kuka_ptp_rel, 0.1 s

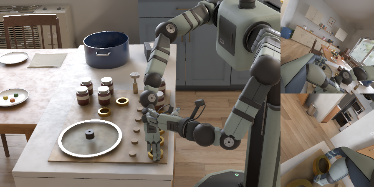R joints 89 -18 43 54 10 -17 -72, 495 191 825, 0 -1 -100, 21 98 0, 62, tips 13 2 105, 20 78 106, 5 76 105, -8 34 55. L joints 115 56 2 86 -70 -33 11, 483 267 1052, -16 -98 -14, -99 17 -1, 81, tips 13 10 103, 18 -89 104, 3 -89 105, -11 -90 102. Torso joints 772. Base. Camera 847 1394 1792, -21 -84 -49, -96 27 -5

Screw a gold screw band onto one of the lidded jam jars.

R: PTP_REL {A1 -0.15, A2 -0.07, A3 -0.08, A4 -0.27, A5 -0.04, A6 -0.12, A7 -0.03}
R: GRIP(54.7)
R: SET_middle({middle_x 0.0, middle_y -1.1, middle_z 0.0})
